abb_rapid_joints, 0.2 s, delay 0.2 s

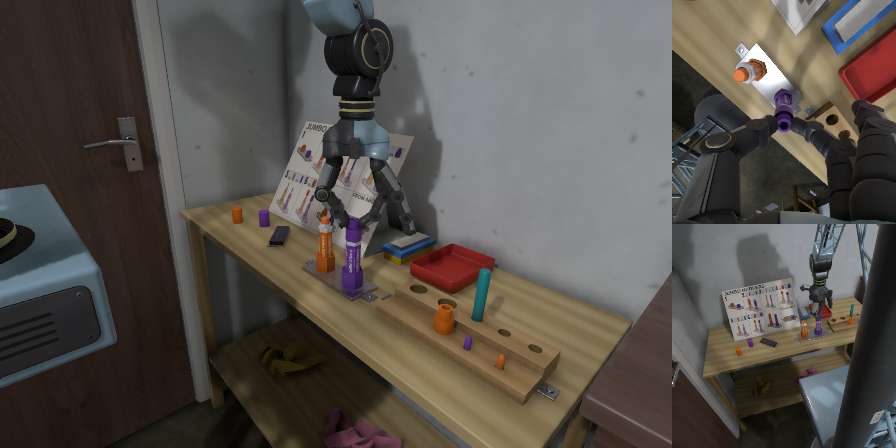R joints -5 22 -8 124 6 33 40, 586 -12 949, 1 0 -100, 69 -73 1, 13, tips 0 -19 174, 30 97 176, 0 17 176, -30 97 176. Torso joints 497. Camera 134 -455 1179, 63 69 -36, 74 -67 1
MoveAbsJ [-5.3,22.4,-7.8,123.7,5.6,33.4,40.2], vmax, fine, tool0;
g_MoveTo 13.0;
Set_thumb [0.0,-19.3,174.0];
Set_index [30.3,96.9,175.9];
Set_middle [0.0,17.0,176.4];
Set_ring [-30.3,96.9,175.8];
Set_torso [497.4];

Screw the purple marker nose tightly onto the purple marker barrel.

MoveAbsJ [-14.9,23.5,-19.0,123.5,13.2,34.7,77.9], vmax, fine, tool0;
g_MoveTo 0.0;
Set_thumb [0.0,12.7,157.0];
Set_index [30.3,96.4,176.1];
Set_middle [0.0,-31.6,145.0];
Set_ring [-30.3,96.5,176.0];
